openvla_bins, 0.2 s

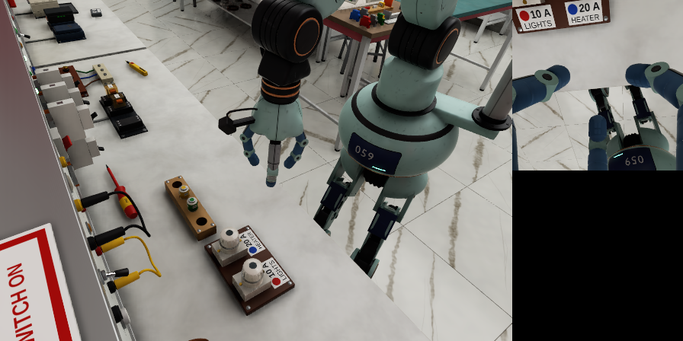R 29 -7 634, -5 74 67, 7 -66 74, 55, tips 0 -35 147, 31 17 147, -31 18 147. Base. Camera 607, 5 -74 -67

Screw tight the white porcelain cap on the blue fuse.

done
